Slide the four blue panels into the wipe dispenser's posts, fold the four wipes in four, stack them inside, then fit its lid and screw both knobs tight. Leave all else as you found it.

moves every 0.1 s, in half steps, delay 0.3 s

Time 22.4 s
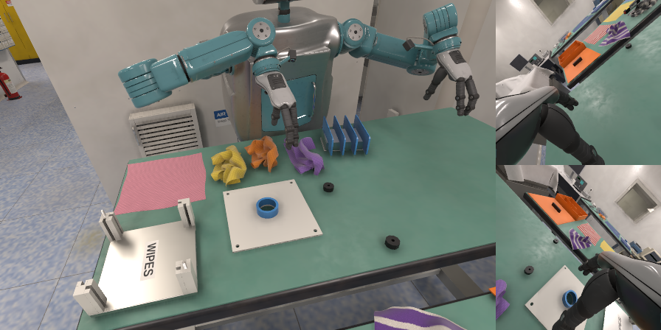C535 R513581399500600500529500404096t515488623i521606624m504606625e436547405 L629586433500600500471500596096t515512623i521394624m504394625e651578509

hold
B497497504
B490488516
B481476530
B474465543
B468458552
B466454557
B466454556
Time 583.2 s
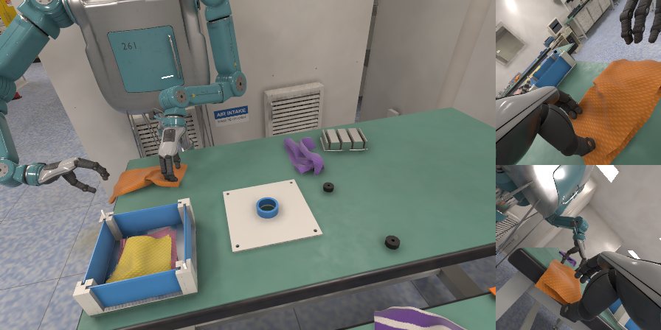C535 R375620412563577509576436511055t515512625i521582626m504582626e304553448 L432622421500600500505500600050t515486624i521421625m504421625e475585504

L513504501501484498500
L512504503501484498500
L512504503500488500500
L511504502500492500500
hold
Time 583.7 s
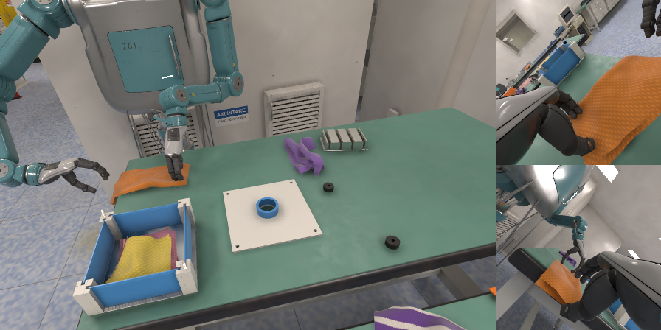C535 R375620412563577509576436511055t515512625i521582626m504582626e304553448 L435622422500600500490500600050t515486624i521421625m504421625e473585507

L502504501503498499500
Lm501499501
L502504501
hold
hold
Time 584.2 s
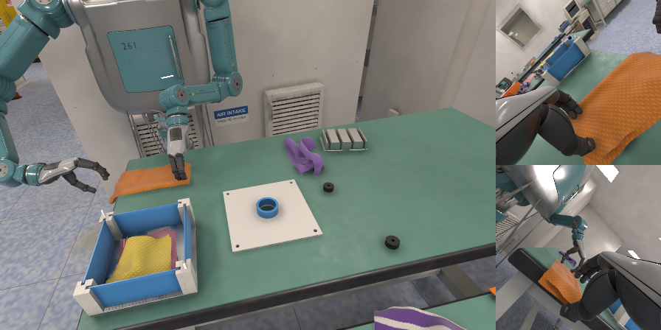C535 R375620412563577509576436511055t515512625i521582626m504582626e304553448 L437622422500600500485500599050t515486624i521421625m504421625e472585508

R501502498 Lm499498501
R504504500501500498500 L502504501e513498494
R509506501500500496500 L503504502e523498491
R513510501502500494500 L508504503500500500500e524498492
R516512501503500492500 L508504503e523498494
R519514503501500491500 L509504501e522496492
R519516503501502491500 L509504501e522496492
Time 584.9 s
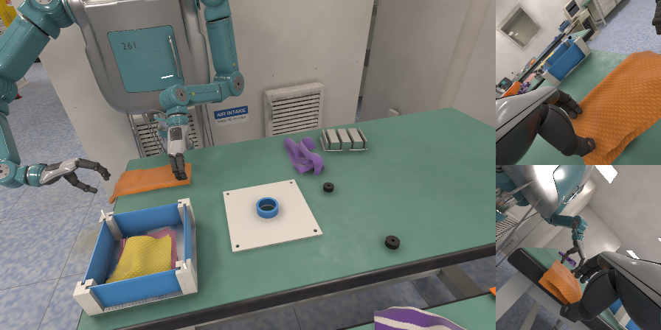C535 R376621412565576510575435511055t515512625i521582626m504582626e306554448 L437622422500600500485500599050t515486624i521421625m504421625e474585507

R519516503501502491500 L511504502e522496492
R518514502501500491500 L511504502e518498495
R516512501500500493500 L508504503e511498498
R512508500500500496500 L506504502
R509506501502500497500 Lm499499500
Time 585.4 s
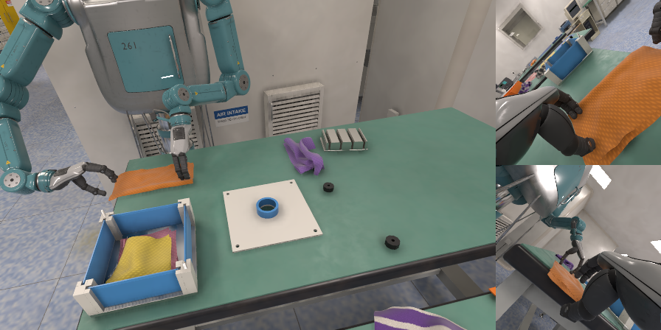C535 R381625413570570510570429510055t515512625i521582626m504582626e312559448 L439622423500600499485501599050t515486624i521421625m504420625e480584505

hold
L502504501
hold
Lm500500501
hold
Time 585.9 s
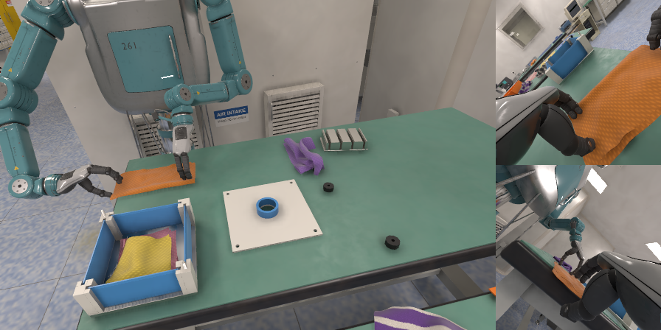C535 R384626413574567511566425509055t515512625i521582626m504582626e317562447 L440622423500600500485500599050t515486624i521421625m504420625e481584505

R503500499
R506500499 Lm501500500
R512498500499500497500
R516498501
R519498503499502497500
R519496503499502497500
R518494502
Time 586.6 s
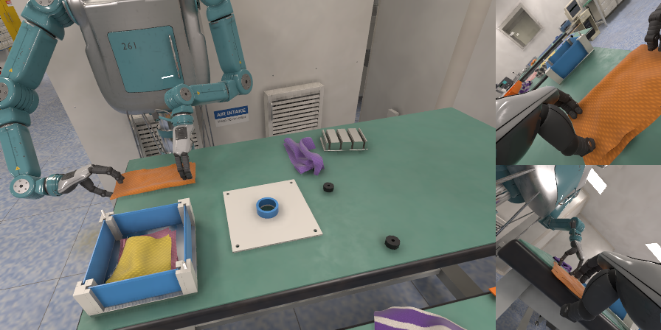C535 R386626413574566511565425509055t515512625i521582626m504582626e318563447 L440622423500600500485500599050t515486624i521421625m504420625e481584505

R516492501499500497500
R509488501
R504486500
R502484501 Lt500499501
R500484500 Lm499501501
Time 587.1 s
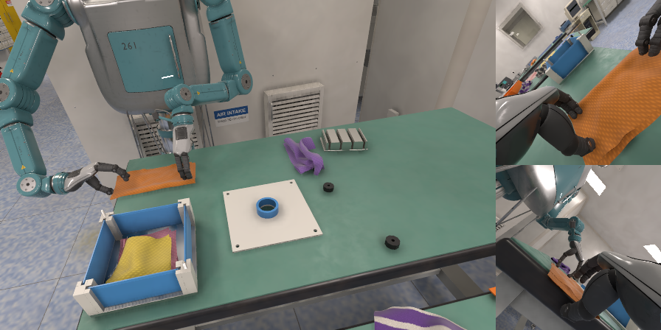C535 R390625414576565510564424509055t515512625i521582626m504582626e318563447 L440622423500600500485500599050t515486624i521421625m504420625e481584505

R500486500
R500488500 L497504501
R500490500 L494504498t501500500
L491504499
L488504500
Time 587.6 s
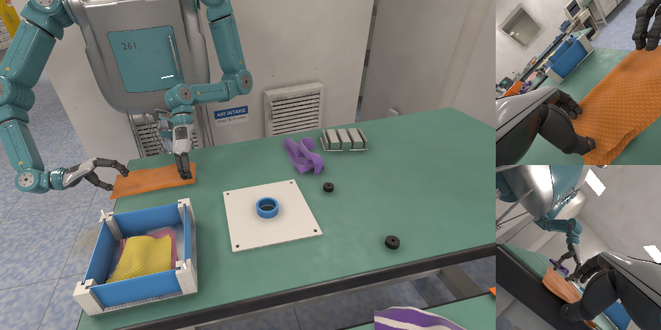C535 R391621414576565510564424509055t515512625i521582626m504582626e315561448 L440622423500600500485500599049t515485625i521421625m504421626e481584505

L488504500t501500499m501499500e502498489
R500498500 L489504498e508496484
L489504498m501498500e508496484
L491504499e505498489
L494504498
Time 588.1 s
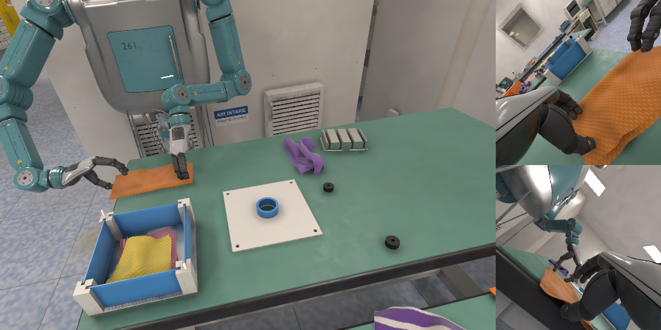C535 R391620414576564510564424509055t515512625i521582626m504582626e314561448 L438622423500600500485500599049t515485625i521421625m504422625e480584504

Lt500501500
hold
hold
L500500500500500500500m500498501
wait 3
Rt500505500i500497500m500496500 Lt500503500i500496500m500495500
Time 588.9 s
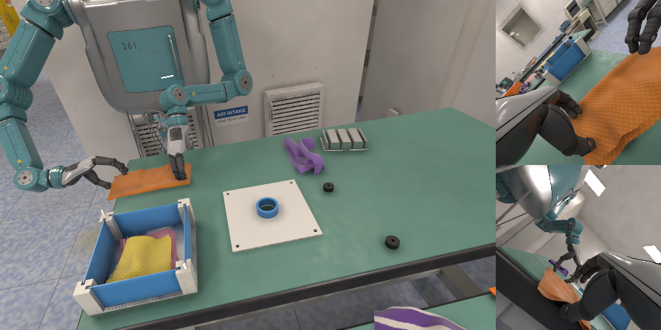C535 R391619414576564510564424509055t515512625i521582626m504582626e313560448 L437622422500600499484501599050t516486624i521421625m504420626e481583501

R498500499503500499500t500506500i500495500m500495500 Lt500506501i500494501m500491500
R497502498t500506500i500495500m500495500 L500500500m500491500
Rt500505500i500495500m500495500 L502498501502500501500t500504500i500497500m500493499
R497502501t500504500i500495500m500495500 L503490502m500496500
R496502500t500504500i500494500m500495500 L503482502m499500500
R496502500t500504500i500494500m500495500 L506476502500502500500m500503500
R496502500t500505500i500494500m500495500 L508470503500504500500m500504500
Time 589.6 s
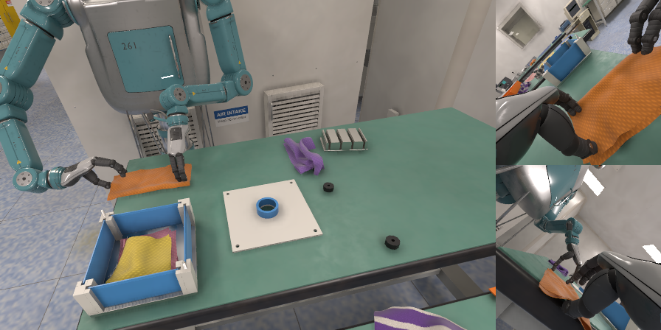C535 R390620413576564511564423508042t515518625i521576626m504576626e314561448 L437622422500600500484500599064t515492625i521415625m504411625e481583502

Rt500505500i500494500m500495500 L516466505498510499500
R496502500t500505500i500494500m500494500 L521462509497516501500
Rt500505500i500494500m500494500 L528458511497522501500
R497502501t500506500i500494500m500494500 L533454515496526500500
R496502500t500506500i500494500m500494500 L537454517496528500500
